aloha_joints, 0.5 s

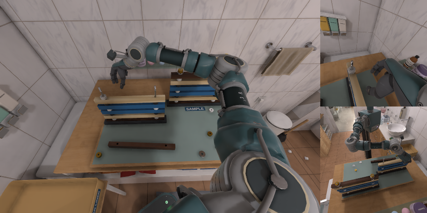R joints 84 50 -80 92 82 -54 36, 636 -122 1131, -7 32 -94, 97 22 1, 40, tips 15 19 125, 24 74 126, 7 74 125, -10 41 66, -21 40 59. Torso joints 801. Base. Head -32 50. Camera 121 -45 1518, 55 -34 -76, -53 -85 0
[1.472, 0.873, -1.399, 1.600, 1.436, -0.948, 0.623, 0.42, 0.015, 0.019, 0.125, 0.024, 0.074, 0.126, 0.007, 0.074, 0.125, -0.010, 0.041, 0.066, -0.021, 0.040, 0.059, 0.801, 0.000, 0.000, 0.000, -0.559, 0.865]

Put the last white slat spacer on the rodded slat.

[1.519, 1.193, -1.419, 1.810, 1.338, -0.987, 0.877, 0.42, 0.015, 0.019, 0.125, 0.024, 0.075, 0.126, 0.007, 0.074, 0.125, -0.010, 0.041, 0.066, -0.021, 0.039, 0.060, 0.798, 0.000, 0.000, 0.000, -0.558, 0.866]
